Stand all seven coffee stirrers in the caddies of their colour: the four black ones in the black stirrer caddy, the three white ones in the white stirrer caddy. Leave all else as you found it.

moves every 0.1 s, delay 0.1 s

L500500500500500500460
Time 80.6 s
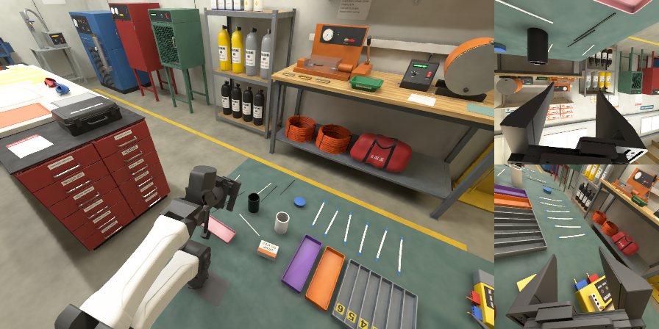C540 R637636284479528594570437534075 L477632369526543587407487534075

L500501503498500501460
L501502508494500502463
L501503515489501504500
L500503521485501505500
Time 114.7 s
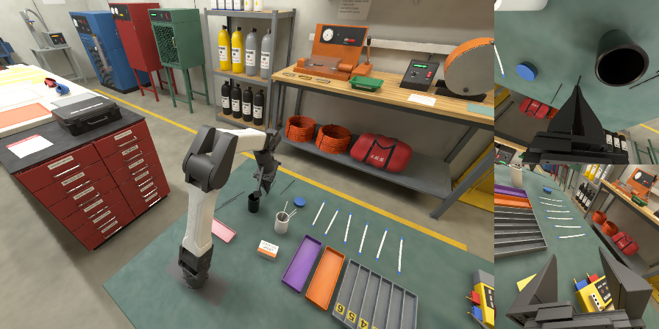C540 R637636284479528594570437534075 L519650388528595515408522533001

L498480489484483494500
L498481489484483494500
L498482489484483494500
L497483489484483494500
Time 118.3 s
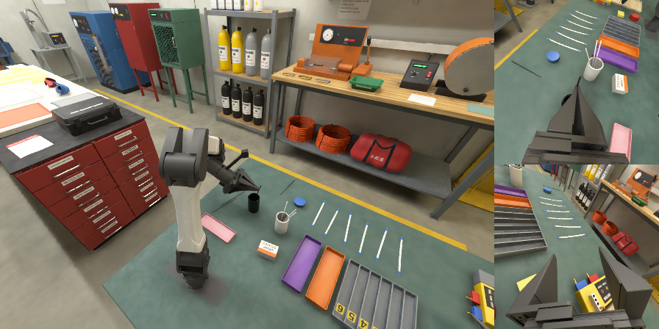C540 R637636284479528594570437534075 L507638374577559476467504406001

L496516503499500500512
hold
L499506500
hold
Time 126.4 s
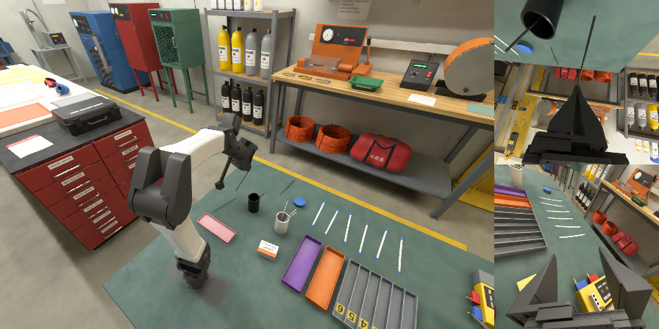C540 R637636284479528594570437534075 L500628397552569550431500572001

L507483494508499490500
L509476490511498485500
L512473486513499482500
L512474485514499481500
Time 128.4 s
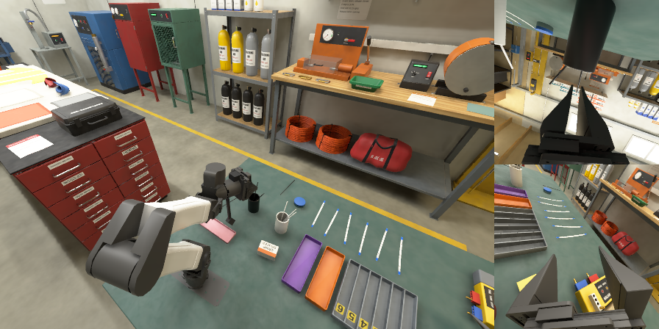C540 R637636284479528594570437534075 L505635381573519566432509573013

hold
hold
L495497500499499501500
L490491501498499503500
L483483502497498505500
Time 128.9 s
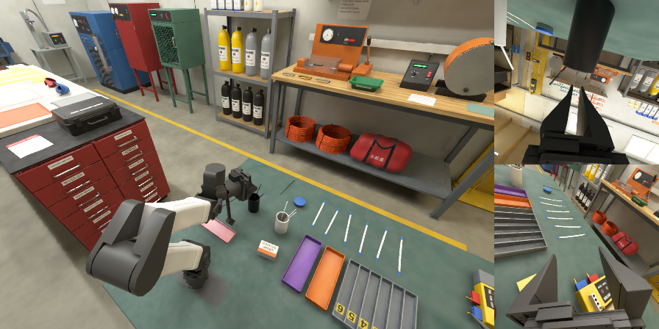C540 R637636284479528594570437534075 L505635380572520566432509572013

L479477504496498508500
L477477504494498510500
L477480503492498512510
L478484503489498514500
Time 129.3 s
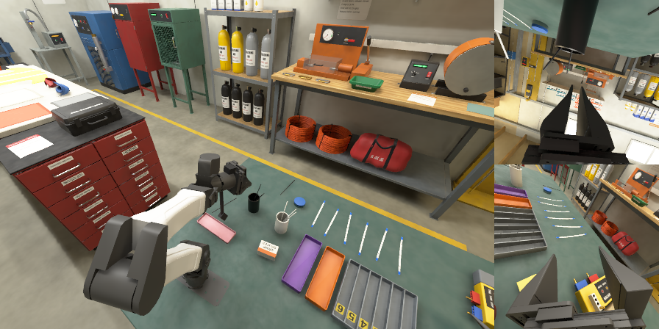C540 R637636284479528594570437534075 L498629382568531566429506570018

L481488502487499515500
L484495503485500517500
L487501501484501517500
L487506502484501518500
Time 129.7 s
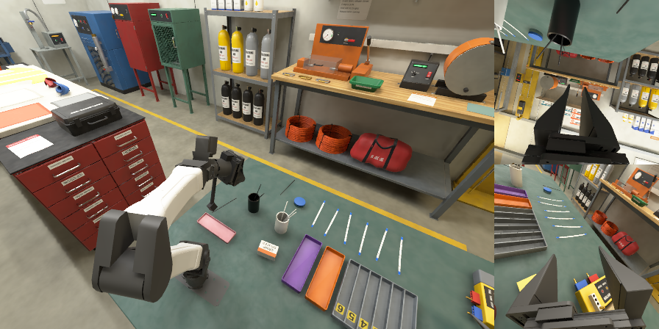C540 R637636284479528594570437534075 L491626383560552560427504569023

L489509502484501518500
L491512503484502518500
L492514503484502518500
L492515503484502518500
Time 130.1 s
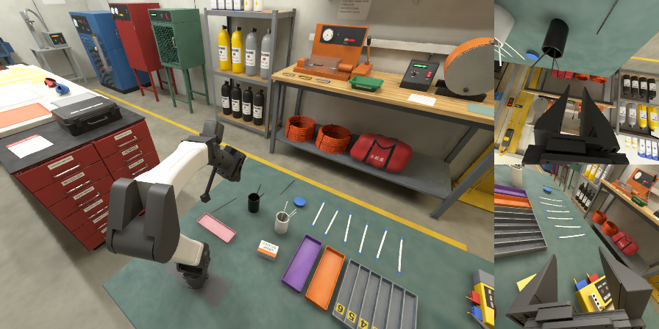C540 R637636284479528594570437534075 L488629384547574548428501569023

L493516502484502518500
L493517503484502518500
L494518503484503518500
L494519503484503518500
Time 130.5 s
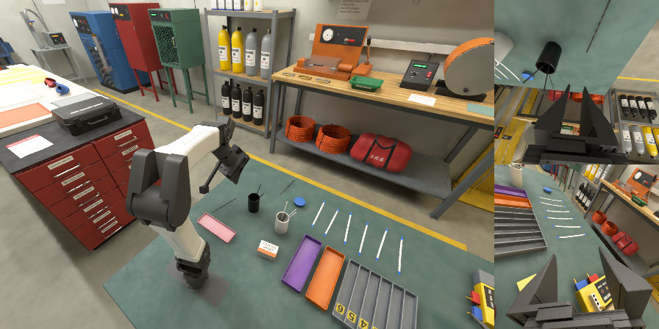C540 R637636284479528594570437534075 L485635385530590532429499570023

L495519502484502518500
L495519502485502518500
L496519502485502519500
L495520502485502519500
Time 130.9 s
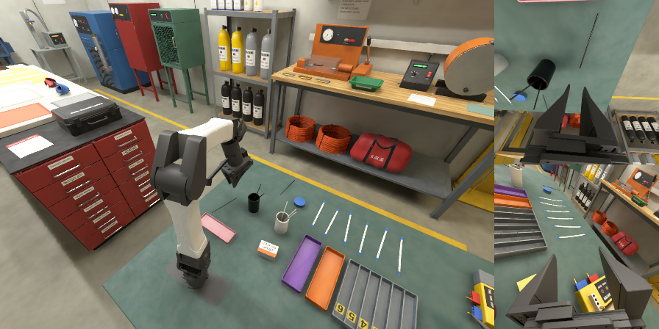C540 R637636284479528594570437534075 L483641386511598514431498572023

L495520501485502518500
L496517500487502515500
L497512499489502512500
L499507500493502508500
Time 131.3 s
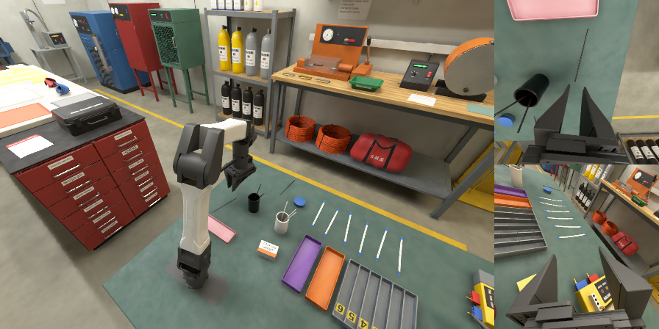C540 R637636284479528594570437534075 L482648386491600497433496574023

hold
hold
L500501500
L500502500
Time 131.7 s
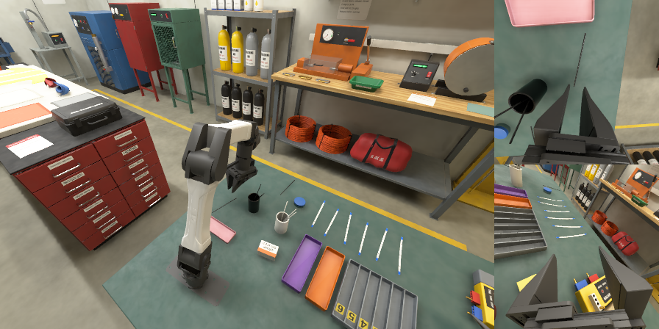C540 R637636284479528594570437534075 L481649387487599493435496575023

L500510498
L499519497
L497529496
L497533496499501502500
L498530497
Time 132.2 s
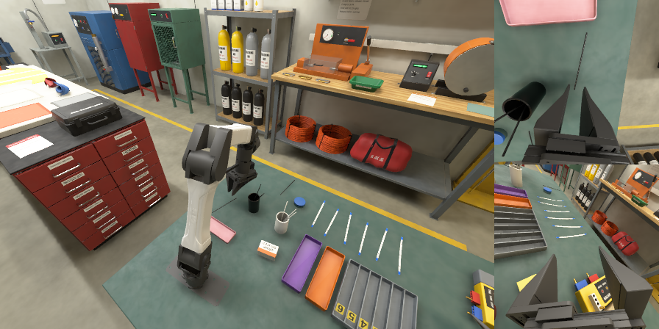C540 R637636284479528594570437534075 L481655386486599493435496576023

L498525498
L500518499500500500500
L500514500
L500511500
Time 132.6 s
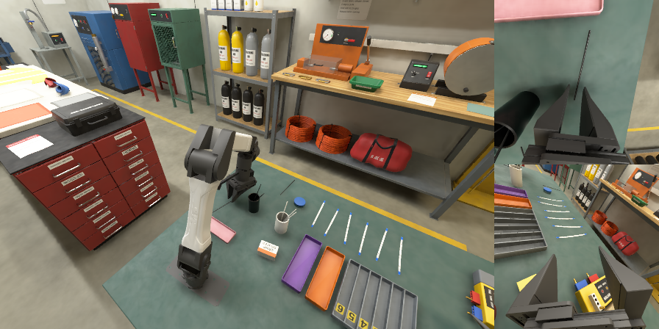C540 R637636284479528594570437534075 L481663385486599493435496576023

L500509499499501501489
L501507499
L500507499499500500500
L500506499499500500487
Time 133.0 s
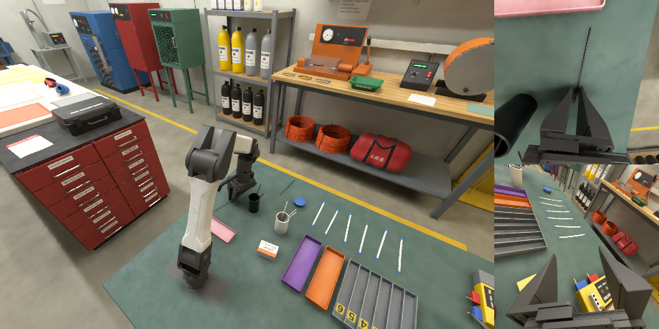C540 R637636284479528594570437534075 L481664386485599494435495576012

hold
hold
L500507499
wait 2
L502497505502498497500
L505487510506496494500
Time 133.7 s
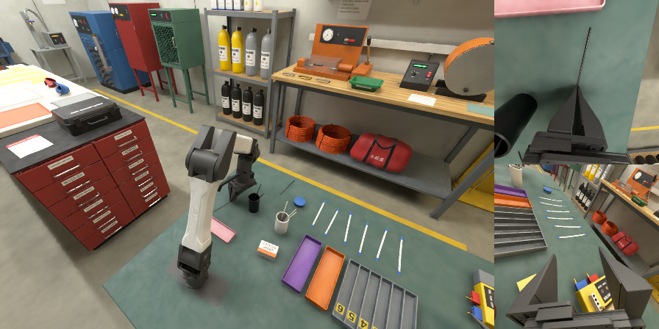C540 R637636284479528594570437534075 L481664386486599494435495576001

L509476514511494490500
L510466516515494487500
L511461514518494486500
L511461510518494486500
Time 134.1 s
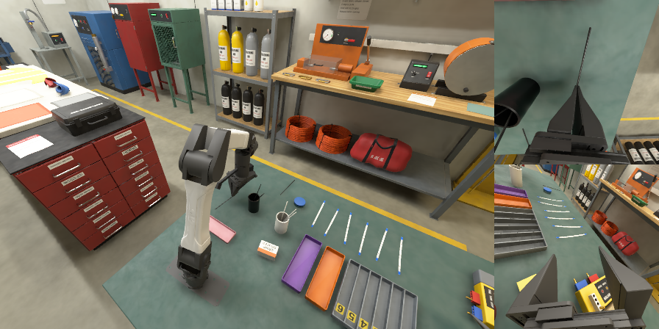C540 R637636284479528594570437534075 L484655390498600508429493570001

L511464505517495487500
L510466502515495487500
L510467499515494486500
L512467497516494485500
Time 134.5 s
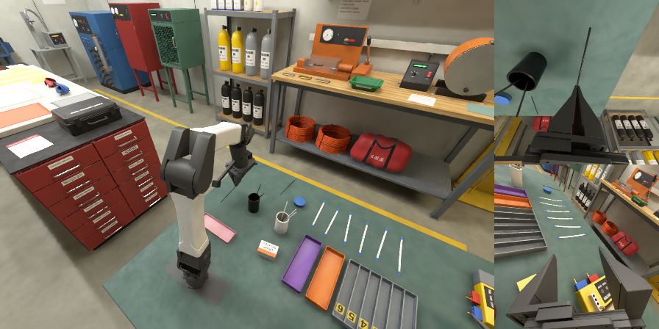C540 R637636284479528594570437534075 L488643392513595527424492564001

L513468495517495485500
L512470495517495486500
L513472493516495486500
L514473492516495485500
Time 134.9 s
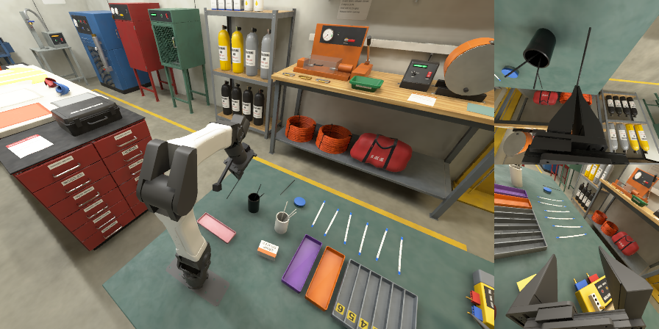C540 R637636284479528594570437534075 L492632390526585546419493558001

L513474491516495485500
L512474492516495485500
L510478493514496487500
L508483495511497490500
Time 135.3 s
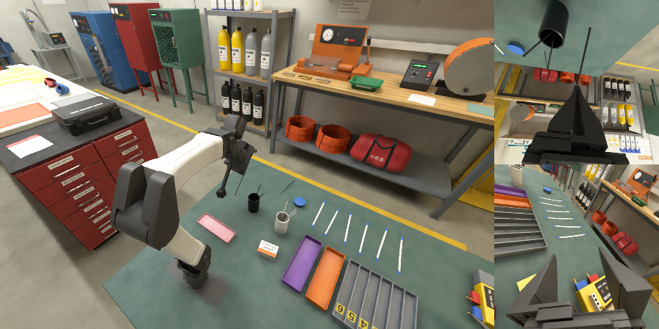C540 R637636284479528594570437534075 L496623387536570562415497552001

L505491497507498494500
L503496499
hold
hold
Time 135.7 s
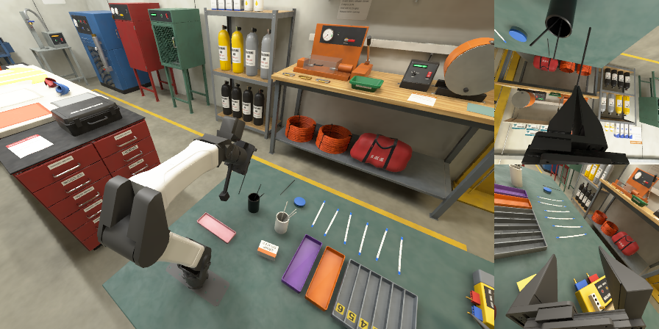C540 R637636284479528594570437534075 L497621387538564566414499551001

L503495498505499495500
L506490496509498491500
L508486493513497487500
L510485492516496485500
L511488491516496484500
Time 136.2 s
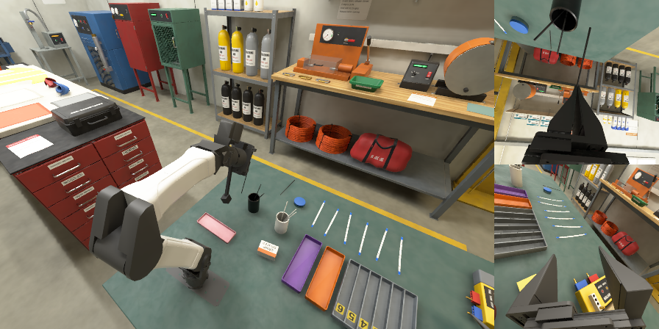C540 R637636284479528594570437534075 L499618385543552574413503549001

L510493491516496483500
L508504492512497486500
L506515492509498490500
L504527492
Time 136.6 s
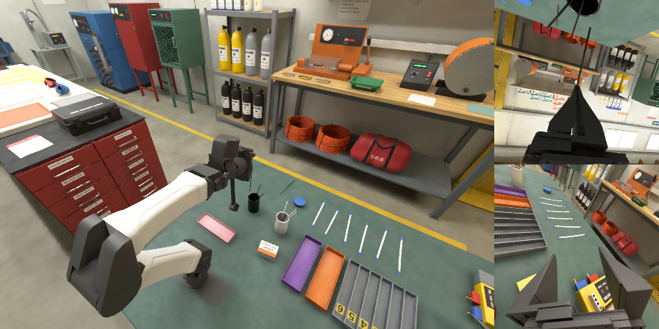C540 R637636284479528594570437534075 L502617382547531583412510546001

L502534492
L501538493
L501536494
L501531495
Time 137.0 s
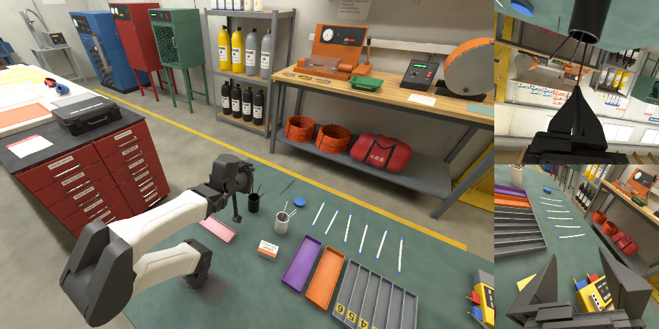C540 R637636284479528594570437534075 L503628379547528584412511546001

L501524496500500499500
L501518497
L501514497500500499512
L501509498
